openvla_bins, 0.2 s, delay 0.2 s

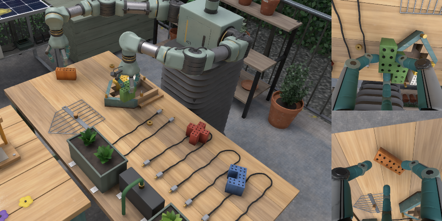R -542 -262 1629, -8 75 66, 99 -2 13, 71, tips 0 -43 146, 37 22 147, -38 22 147. L -168 -105 1438, -8 75 66, -98 -19 10, 37, tips 0 26 147, 21 -13 146, -25 -14 147. Base. Camera 1053, 8 -74 -67

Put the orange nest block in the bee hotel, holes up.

128 128 128 128 128 128 127 128 128 128 128 128 128 128 128 128 116 122 146 128 128 128 40 128 128 128 128 128 128 128 128 128 128 128 128
